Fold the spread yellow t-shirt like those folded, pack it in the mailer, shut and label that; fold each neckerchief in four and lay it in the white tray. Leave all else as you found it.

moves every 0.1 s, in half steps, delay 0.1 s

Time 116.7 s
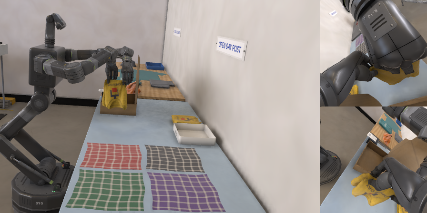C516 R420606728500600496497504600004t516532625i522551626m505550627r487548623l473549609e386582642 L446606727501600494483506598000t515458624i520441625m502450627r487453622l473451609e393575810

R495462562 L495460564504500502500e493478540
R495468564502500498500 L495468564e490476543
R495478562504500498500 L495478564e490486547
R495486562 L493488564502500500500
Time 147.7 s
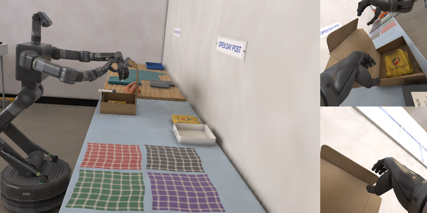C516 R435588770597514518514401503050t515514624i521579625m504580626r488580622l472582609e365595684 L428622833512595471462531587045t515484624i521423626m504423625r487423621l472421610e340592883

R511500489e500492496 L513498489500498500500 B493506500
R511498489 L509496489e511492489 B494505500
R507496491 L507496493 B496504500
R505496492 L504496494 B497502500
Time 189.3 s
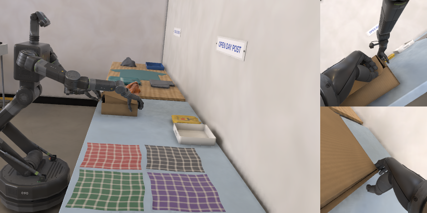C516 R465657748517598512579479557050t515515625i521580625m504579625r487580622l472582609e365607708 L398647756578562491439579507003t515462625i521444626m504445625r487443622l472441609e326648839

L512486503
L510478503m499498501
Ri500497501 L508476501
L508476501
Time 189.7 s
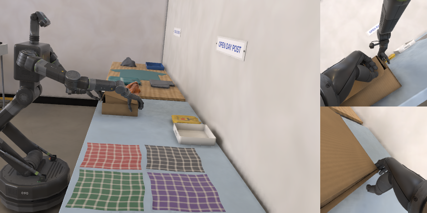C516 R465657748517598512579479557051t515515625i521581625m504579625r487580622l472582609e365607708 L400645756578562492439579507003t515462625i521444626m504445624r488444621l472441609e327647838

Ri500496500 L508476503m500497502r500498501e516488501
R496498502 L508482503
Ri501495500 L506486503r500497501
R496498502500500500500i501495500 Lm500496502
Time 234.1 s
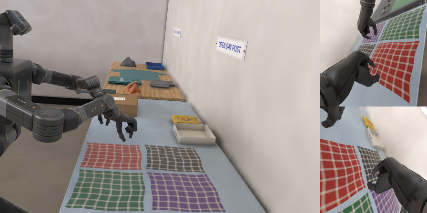C516 R471638567524597497562487577017t515523624i516567625m506544573r490541565l479539559e410596478 L435638608509600496423509563015t516475624i516432625m506457574r490460566l478461559e372607692

R517522530490468495500t500498500 L477522472502534504500
R515524530490468495500 L479524472502534504500
R515524530490468495500 L477524470500534502500e511504489
R515524530490468497500 L477526468502534502500
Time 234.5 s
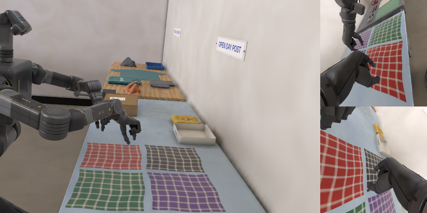C516 R475643573527596496543491590020t515522624i515572625m506544574r490541566l479539560e413596484 L431643602505600495440507580021t515478624i515428625m506457574r490460566l478461559e373609690

R515526532492468495500 L477528470502532502500
R515530532492468495500 L477530468504532502500
R513536533495468493500 L477534466504532502500
R513540535495468493500 L478540462504534502500
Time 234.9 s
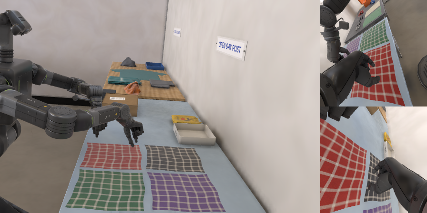C516 R478649580531595497522496598021t515522624i515572625m506544574r490541566l479539560e416598492 L427649596502600496459504591021t515478624i515428625m506457574r490460566l478461559e376611687

R510546537495468491500 L478546462504532502500
R512550539495466491500 L478550460504532500500
R511548535497470492500 L479546464504530500500
R507536529497476494500 L485536470504524500500
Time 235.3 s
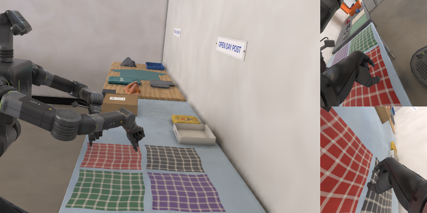C516 R481659588535594502499498600021t515522624i515572625m506544574r490541566l479539560e417604502 L423659589501600499481501598021t515478624i515428625m506457574r490460566l478461559e381615681

R502522518496484496500 L488524479502514500500
L493510489500506500500
hold
hold
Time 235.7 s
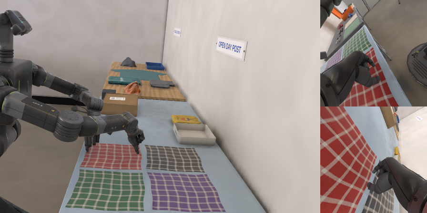C516 R482664591537593504490500599021t515522624i515572625m506544574r490541566l479539560e417608509 L421664585500600500490500600021t515478624i515428625m506457574r490460566l478461559e383618676

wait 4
R500496498
hold
hold
hold
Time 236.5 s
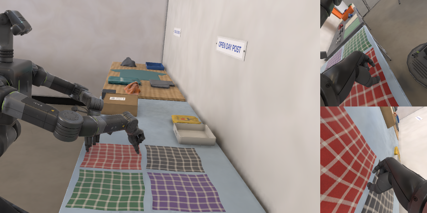C516 R482663591537593503490500599021t515522624i515572625m506544574r490541566l479539560e417607509 L421664585500600500490500599021t515478624i515428625m506457574r490460566l478461559e383618676

R498510500 L498510500
R498524500 L498524500
R498534500 L498532500
R498530500e497512508 L498530498
R496518500e499506506 L498518500
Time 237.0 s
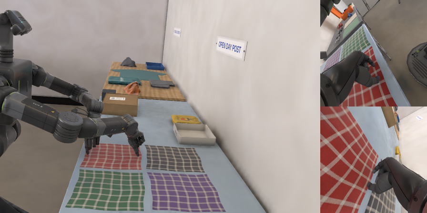C516 R482667591537593503490500599021t515522624i515572625m506544574r490541566l479539560e417610511 L421668585500600500490500599021t515478624i515428625m506457574r490460566l478461559e382620676

R498506498e500500502
hold
R498504498i501500501
Rt501500501
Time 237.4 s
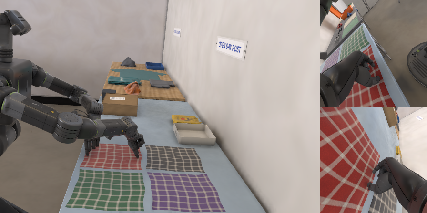C516 R482669591538593504490500600021t515522624i515572625m506544574r490541566l479539560e417610511 L421669585500600500490500599021t515479624i515428625m506457574r490460566l478461559e382620676

Rt500504500i500496500 Lt501494500i500505500
Ri500494500 Lt500494500
Rt500505500 Li500505500
Rt501504500i501494500 L498506500t500495500i500505500
Rt500504500i501492499 Lt500495500i500505500
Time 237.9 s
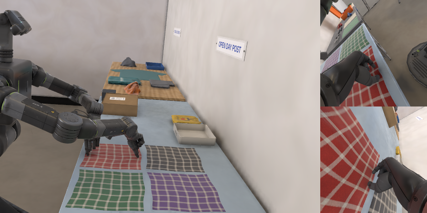C516 R482669592538593504490500599015t515526624i514569626m506543574r490541566l479539560e417610511 L421669585500600500490500599015t515474625i515432626m506457574r490460566l478461559e382621676

Rt500504500 Lt500495500i500506500
Rt500504500i501493499 Lt500495500i500506500
Rt501504500i501494500 Lt500495500i500506500
Rt501504500 Lt500494500i501506500
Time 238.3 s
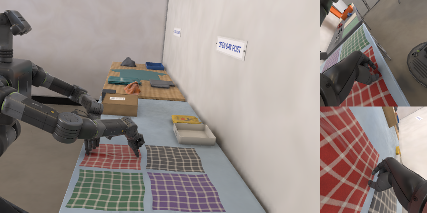C516 R482669592538593504490500599009t514530624i515564626m506543574r490541566l479539560e417610511 L421669585500600499490501599007t515470625i515438626m506457574r490460566l478461559e382621676

Rt501504500i501494500 Lt500494500i501507500
Rt500504500i501492499 Lt500494500i501507500
Rt500504500i501491499 Lt500493499i501507499
Rt500504500i501491499 Lt500493499i501508498
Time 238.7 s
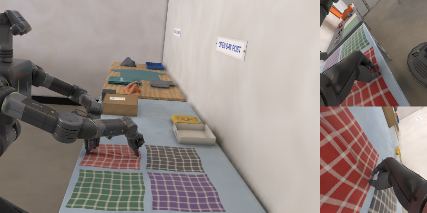C516 R482669592538593504490499599002t515535624i515560626m506544574r490541566l479539560e417610511 L421669585500600499490501599000t515464625i516445626m506457574r490460566l478461559e382621676

Rt500504500i501492499 Lt500493499
Rt500504500i501492499 Lt500492499i501506498
Rt499504500i501492498 Lt502485495i503515495m500500499r500500499l501500499
Rt499504500i501492498 Lt503472488i505527487m500500497r500500497l501499498
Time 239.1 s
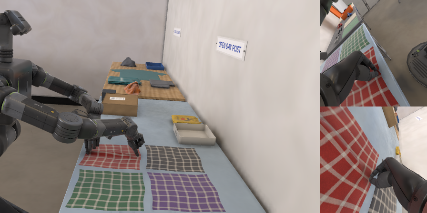C516 R482669592538593504490500599000t515540624i516555626m506544574r490541566l479539560e417610511 L421669585500600500490500599000t515462626i516447626m506457574r490460566l478461559e382620676

Rt500505500 Lt505462480i507537479l501500497
Rt500506500 Li506536478m500500497r500500497l501500497
Lm500500497r500500497
Rt501507497i501492497l500500499 Lm500500497r500500497l500500498
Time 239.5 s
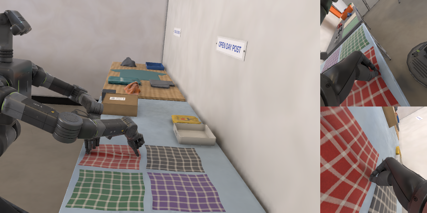C516 R482669592538593504490500599000t514542626i516553626m506544574r490541566l479539560e417610511 L421669585500600500490500599000t515461625i517448626m506457571r490460562l479461556e382620676

Rt501501499i500498500 Lm500500497r500500497l500500498
Ri500497499 Lm500500497r500500497l500500498
Rt505535481i508464480m500500497r500500497l501500498 Lm500500497r500499497l500499498
Rl501500497 Lm500500497l500499498
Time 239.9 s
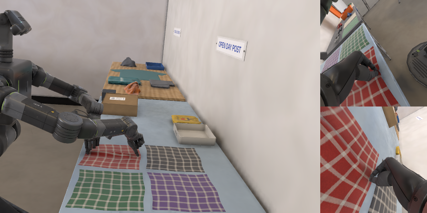C516 R482669592538593504490500599000t514542625i516553626m506544574r490541566l478539559e417610511 L421669585500600500490500599000t515461625i517448626m506456567r490460559l479461553e382620676

Rt505530484i507468483m500500497r500500497
Rt505523489i505474487m500500497r500500497l500500498 Lm500499498r499499499l500499499
Rt506522490i505475488m500500497r500500497l500500498
Rt506523489i505474487m500500497r500500497l500501498 Lm500499499r500499499l500499499
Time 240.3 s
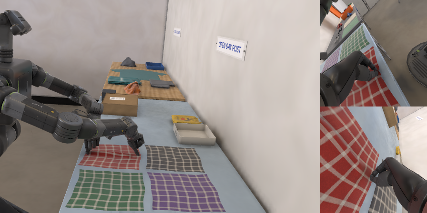C516 R482669592538593504490500599000t512544624i517552626m506544570r490540561l479539556e417610511 L421669585500600500490500599000t515461625i517448626m506456564r490459557l478459552e382620676

Rt504518492i504479491m500500497r500500497l501501498 Lr500499499
Rt503512494i503486494m500500497r500501497l501501498
Rt503506497i502492497m500500497r500501497l500501498 Lr500499499
Rt502502499i501497499m500500497l500500498
Rt501502499m500501499r499502499l500501500
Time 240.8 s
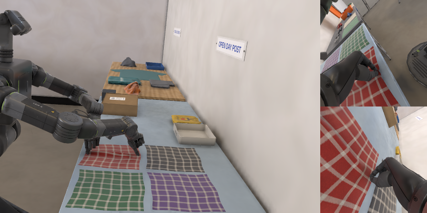C516 R482669592538592504490500600000t513543624i518552626m506544565r490541558l479541552e417610511 L421669585500600500490500599000t515461625i517448626m506455563r490458556l478459551e382620676

Rm500501501r500501502l500500501
Rm500500503l500500502
Rr500499502l500499502
Rm500500502r500499502
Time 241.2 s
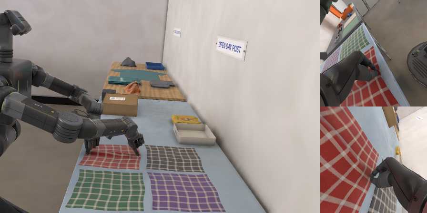C516 R482669592538593504490500600000t514541624i518552626m506544565r490542558l478541553e417610511 L421669585500600500490500599000t515461625i517448626m506455563r490457556l478459551e382620676

hold
Rm500500501l501500501
hold
R498506496500500500500
R497498494504500500500
R497488494508500501500
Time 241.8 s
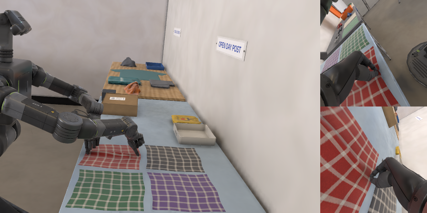C516 R482669592538592504490499599000t513541624i518552626m506544568r490541560l479540555e417610511 L421669585500600500490500599000t515461625i517448626m506455563r490457556l478459551e382620676

R496486496t501503498
hold
hold
hold
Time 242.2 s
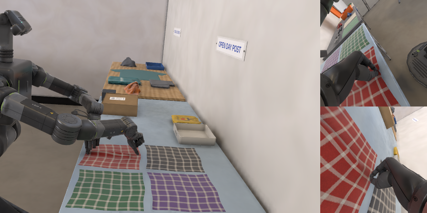C516 R482667591537592507490496599000t514541623i518552626m506544568r490541560l479540555e416610509 L421669585500600500490500599000t515461625i517448626m506455563r490457556l478459551e382620676

hold
hold
hold
R498500500
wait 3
R494498499i501498499
R492498499t501497500i500503500m500500502r500500501l500500501
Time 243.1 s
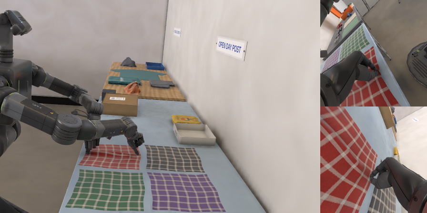C516 R482668591537592507490496599000t514541623i518552626m506544568r490541560l479540555e416610509 L421669585500600500490500599000t515461625i517448626m506455563r490457556l478459551e382620676

Rt500486501i499514502m500499505r500500502l500500502
R496498498t500479501i498521501m500500506l500500503
Ri498518500m500500504r500500502l500500502
Ri498509499m500500502r500500502l500500502
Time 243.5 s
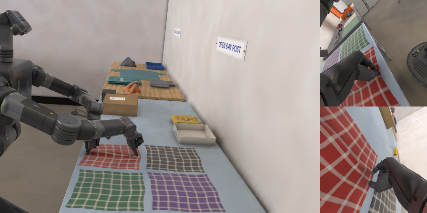C516 R481668591537592507490496599016t514525624i517568627m506544573r490541562l479540557e416610508 L421669585500600500490500599000t515461625i517448626m506455563r490457556l478459551e382620676

Rt501498500
R498500500i499500499r500500502l500499501
R498512500
R498522500t500501500r500499501
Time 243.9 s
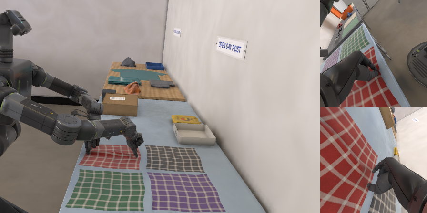C516 R481668591537592507490496599023t515520624i515573626m506543574r490541565l478540559e416611508 L421669585500600500490500599000t515461625i517448626m506455563r490457556l478459551e382620676

R500518498r500499501l501500501
R500512498500500502500
Rt503501501i500499500
Rt504502501
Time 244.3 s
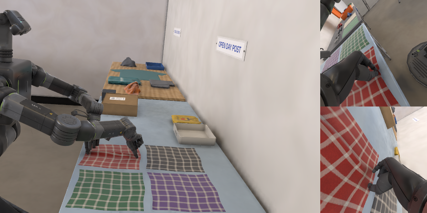C516 R481669591537593507490496599022t513521624i515573625m506543574r490540566l479539560e416612509 L421669585500600500490500599000t515461625i517448626m506455563r490457556l478459551e382620676

Rt504502501
Rt503505500i500495500
Rt502505500
Ri500495500
R498512498t502505500i500495500
